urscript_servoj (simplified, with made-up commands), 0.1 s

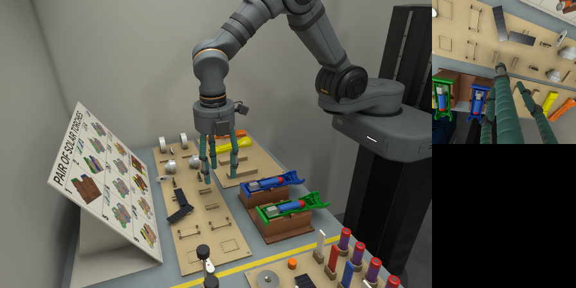R joints -6 4 30 101 -16 58 -72, 587 27 890, -1 0 -100, 85 -53 -1, 67. Torso joints 703. Base. Camera 768 640 1324, -25 -84 -48, -95 31 -6
servoj([-0.1036, 0.0729, 0.5245, 1.7622, -0.2710, 1.0078, -1.2522])
rq_move(122)
set_torso([0.703])
set_base([0.000, 0.000, 0.0000])

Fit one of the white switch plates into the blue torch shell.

servoj([-0.0314, 0.0771, 0.6368, 1.5758, -0.3022, 1.0776, -1.3352])
